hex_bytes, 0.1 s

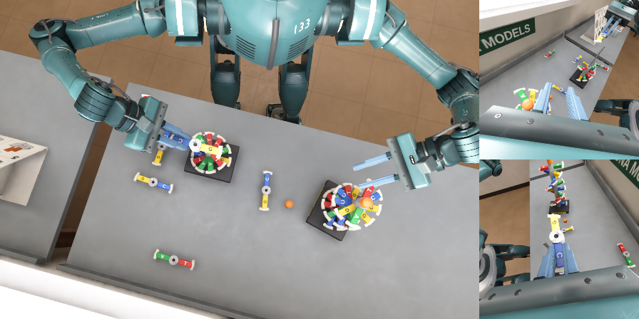R -123 787 206, 72 67 -20, -27 0 -96, 15. L 272 752 120, -79 58 -21, -25 0 97, 30. Base. Camera 1110, 1 98 20, 100 -1 0

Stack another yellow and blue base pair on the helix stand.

81378B81380E805804FFF800800800800800800BA8800800800
